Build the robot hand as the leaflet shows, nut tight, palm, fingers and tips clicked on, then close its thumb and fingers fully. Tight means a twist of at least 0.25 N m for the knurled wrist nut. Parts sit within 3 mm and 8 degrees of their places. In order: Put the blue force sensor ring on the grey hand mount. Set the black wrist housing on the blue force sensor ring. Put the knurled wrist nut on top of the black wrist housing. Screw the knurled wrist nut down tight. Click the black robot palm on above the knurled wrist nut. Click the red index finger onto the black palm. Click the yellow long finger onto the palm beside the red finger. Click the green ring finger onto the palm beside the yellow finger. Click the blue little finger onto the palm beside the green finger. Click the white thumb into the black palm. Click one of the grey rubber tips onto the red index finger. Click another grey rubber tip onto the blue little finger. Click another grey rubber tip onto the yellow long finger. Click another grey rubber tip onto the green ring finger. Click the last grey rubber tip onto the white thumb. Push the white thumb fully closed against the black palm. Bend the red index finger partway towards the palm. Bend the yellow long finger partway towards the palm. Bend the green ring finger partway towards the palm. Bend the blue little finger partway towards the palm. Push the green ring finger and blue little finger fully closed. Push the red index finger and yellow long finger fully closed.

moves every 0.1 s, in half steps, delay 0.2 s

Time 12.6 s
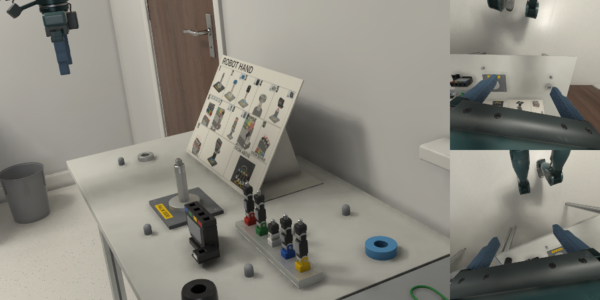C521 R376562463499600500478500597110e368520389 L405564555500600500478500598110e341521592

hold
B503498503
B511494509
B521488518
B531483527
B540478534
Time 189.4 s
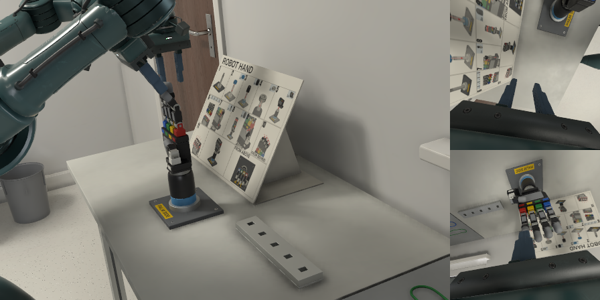C521 R465572517546587521459500591000e472519439 L461586587500600500409500459034e386534590

R478538490e504502507
R485528495500498502500e502504508
R492492502
R504454509
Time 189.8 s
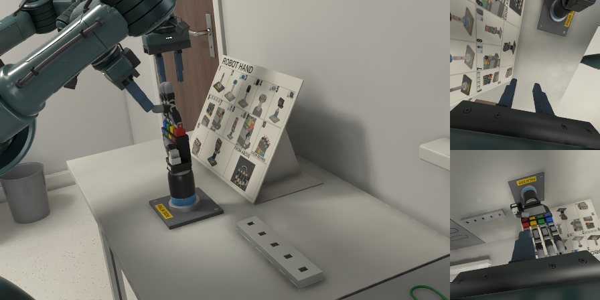C521 R457581514546586521459500591000e472520441 L461585587500600500409500458034e386534590

R525436530500502500500
R543436550
R547456549
R543478538
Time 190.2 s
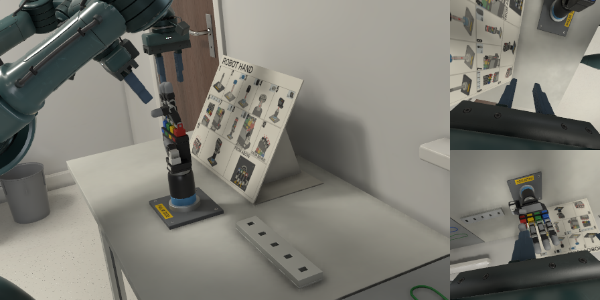C521 R457576515545587521458500591000e471518441 L461585587500600500409500459034e386534590

R529498520
R514512509
R502512502
R493510497
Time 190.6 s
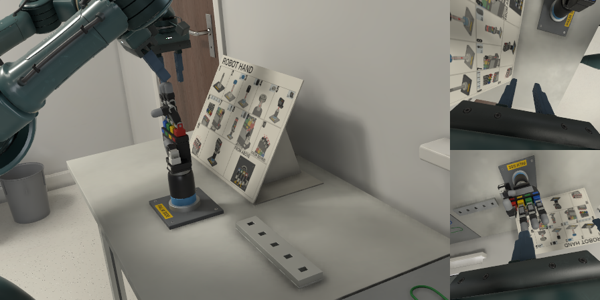C521 R466568525544587520459500591000e471518444 L461586587500600500409500458034e386534590

R480512492
R468518486
R461526482
R457532480e495494505
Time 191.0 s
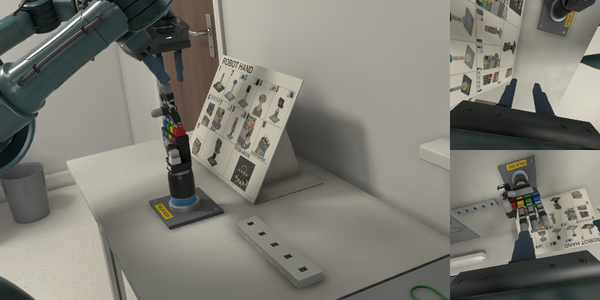C521 R465569524545587521459499591000e471518444 L461585587500600500409500459034e386534590

R460538484
R468538486
R477538488
R484530493
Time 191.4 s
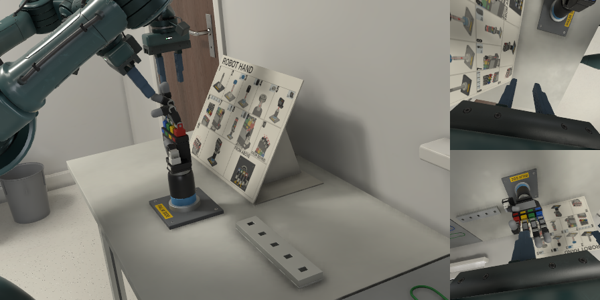C521 R456575520545587521459500591000e470517446 L461586587500600500409500458034e386534590

R497496503
R510458516
R530438537
R547438549
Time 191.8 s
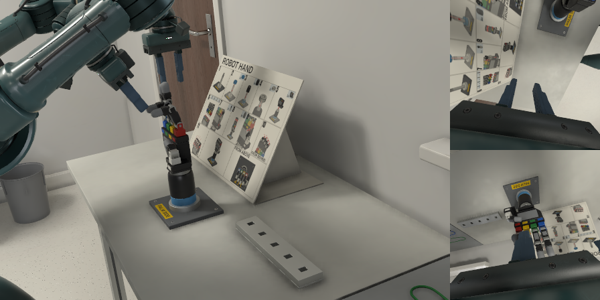C521 R453580519545587521459500591000e471518447 L461586587500600500409500459034e386534590

R546462545
R536488533
R522506518
R512514508
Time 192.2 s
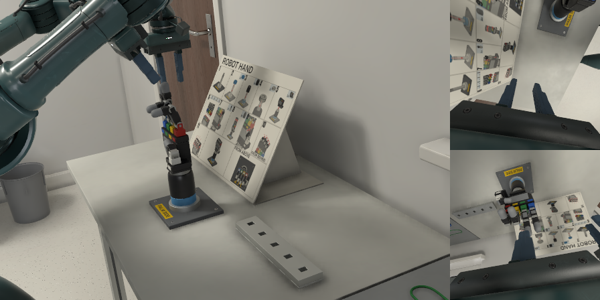C521 R461568528544587521459500591000e470517449 L461586587500600500409500459034e386534590

R502514502e498498502
R493510497
R479512490
R468518486
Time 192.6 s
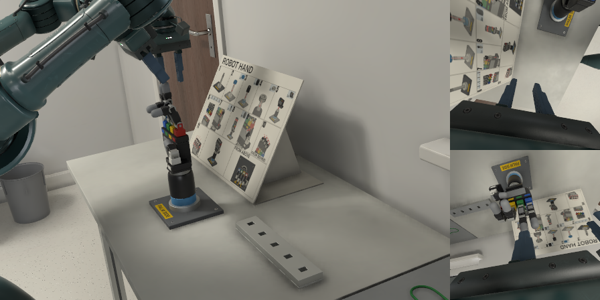C521 R464570530545587521459499591000e470518450 L461585587500600500409500459034e386534590

R462526484
R457532480
R462538484
R468538486
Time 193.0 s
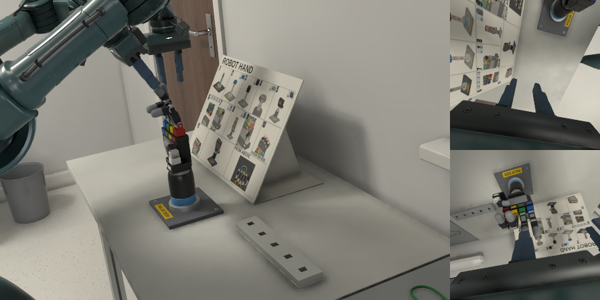C521 R458573528545587521459500591000e469517451 L461586587500600500409500459034e386534590

R477538488
R484530493
R495494505
R508456517
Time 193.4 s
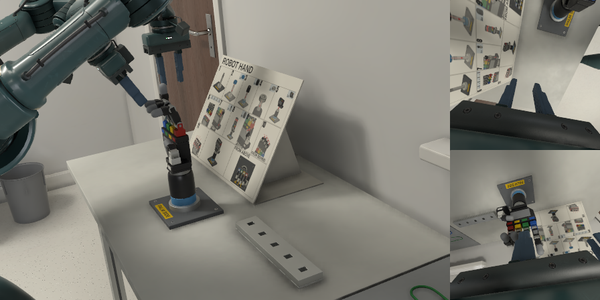C521 R452580525545587521459500591000e470518453 L461586587500600500409500458034e386534591

R526434535
R541434549
R544466546e493494514
R540500533
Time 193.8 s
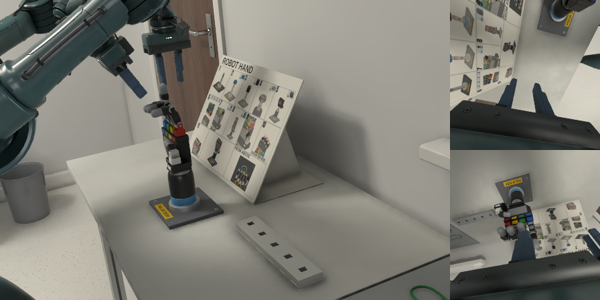C521 R452576527545587521459500591000e468517454 L461586587500600500409500458034e386534590

R528516519
R516520507
R502514502
R493508495
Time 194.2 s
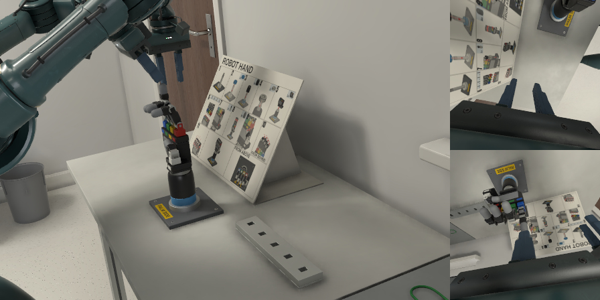C521 R461571536545587520459500591000e468517457 L461586587500600500409500459034e386534590

R479512490
R468516486
R461524482
R459532482
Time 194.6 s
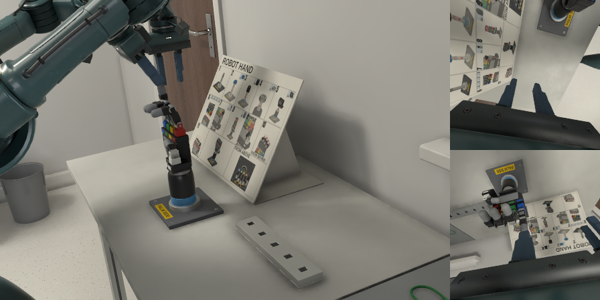C521 R460572535545587521459499591000e468517457 L461585587500600500409500459034e386534591

R464538483
R470540486
R478536490
R485532495
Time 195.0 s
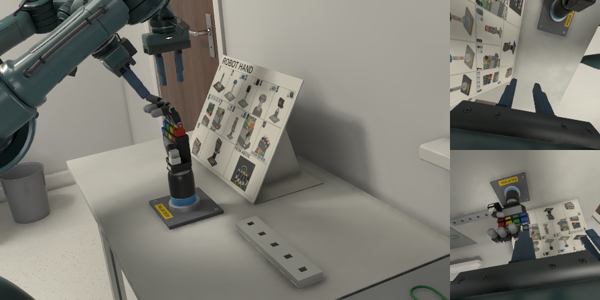C521 R452578531545587521459500591000e468518458 L461586587500600500409500458034e386534591

R493520497
hold
hold
hold
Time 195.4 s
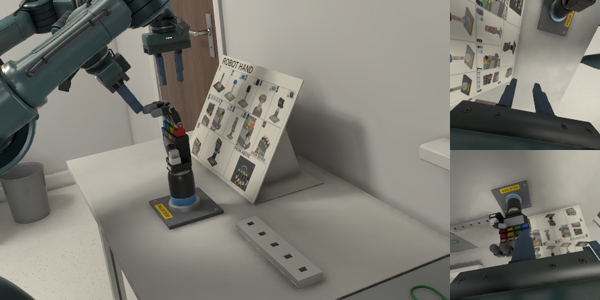C521 R448585530545587521459500591000e468519461 L461586587500600500409500458034e386534591

hold
R484488491498500500516
R468478484495500497500
R479474488486504493500
R503476495477506488500
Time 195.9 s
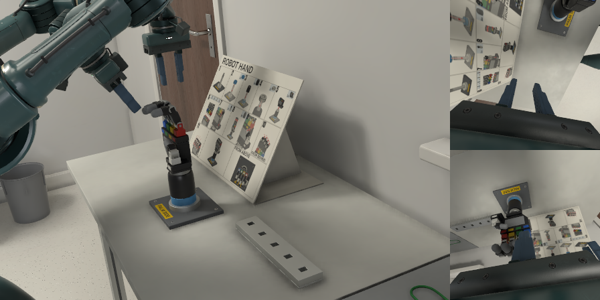C521 R446583529545587520459501591002e468519461 L461586587500600500409500459034e386534591

R521480504472508485500
R526486505472508485500e467484540
R524500505477506488500
R519512504484504491500
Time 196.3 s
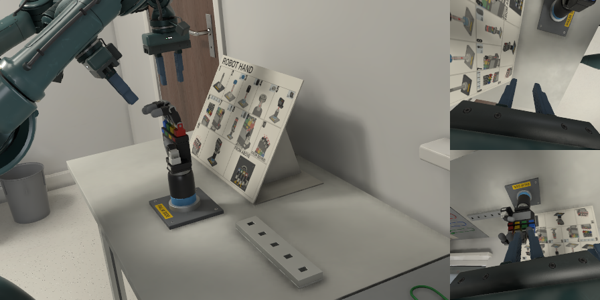C521 R447579528553585503464520591016e462515467 L461586587500600500409500459034e386534590

R513524501493506495500
R503530497502510500500
R494534493507516503500
R488536492511520506500
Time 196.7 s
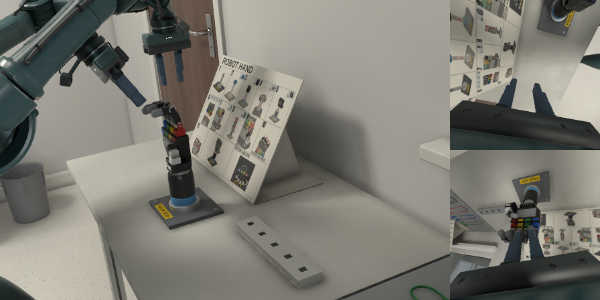C521 R451582528557582492469530590016e459515473 L461586587500600500409500459034e386534590

R489538496514520507500
R491538498516518507500
R496538501518514506500
R500536502520510506500
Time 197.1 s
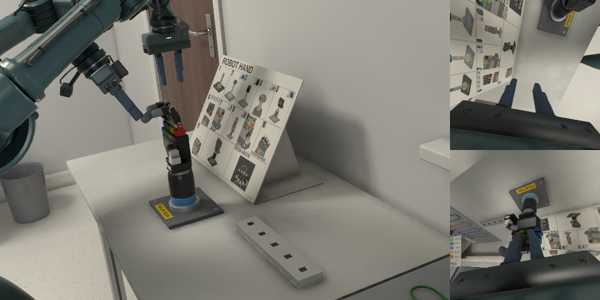C521 R448589527553584491481521596016e460518475 L461585587500600500409500459034e386534591

R505530503518508506500
R507524503513506505500
R507516503509502504500
R506508501504500501500
